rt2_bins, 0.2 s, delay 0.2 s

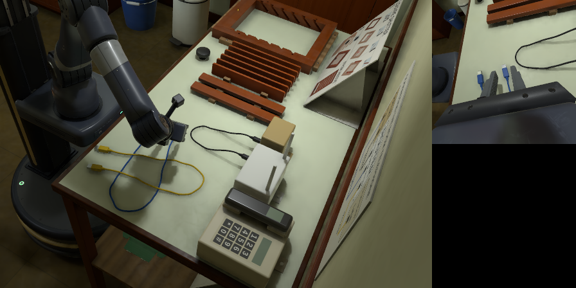R 465 -40 65, -13 72 -68, 98 18 0, 31. Base. Camera 864 -737 923, -23 62 -75, 88 46 10

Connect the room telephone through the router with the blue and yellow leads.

0 126 132 113 130 129 130 184 128 128 128
